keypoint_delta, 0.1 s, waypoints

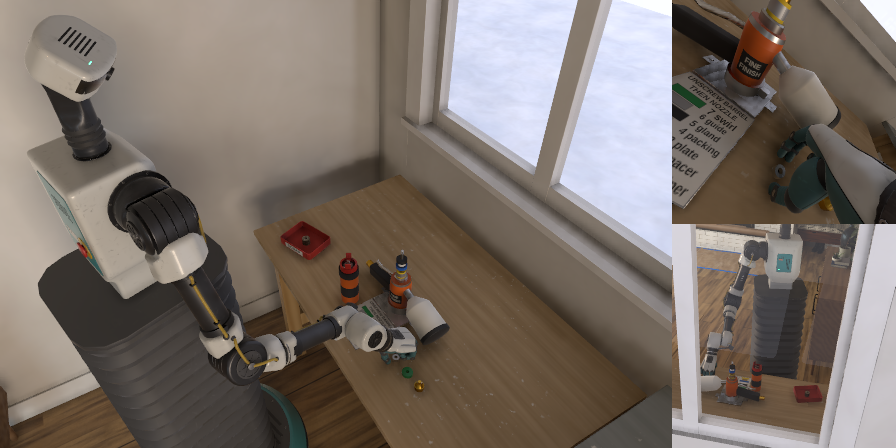R 101 1198 807, 0 100 0, 87 0 49, 37, tips 15 21 124, 23 72 125, 6 73 125, -10 40 66, -21 39 60. Base. Camera 1213, -3 66 75, 100 5 0

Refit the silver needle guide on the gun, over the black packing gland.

R500501499524501514475500487t500515500i500485500m500485500r500500500l500500500 B500500500
